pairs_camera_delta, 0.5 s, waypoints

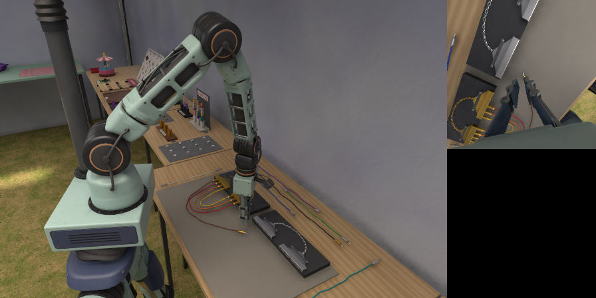R 74 233 1082, 1 88 47, -33 45 -83, 16. Base. Camera 791, -1 -88 -47

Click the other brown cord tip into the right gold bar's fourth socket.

position x=-15 y=+46 z=+20 rotation rx=+0.0 ry=-0.5 rz=-0.2 | base forward=+0 left=+0 turn_left=+0.0
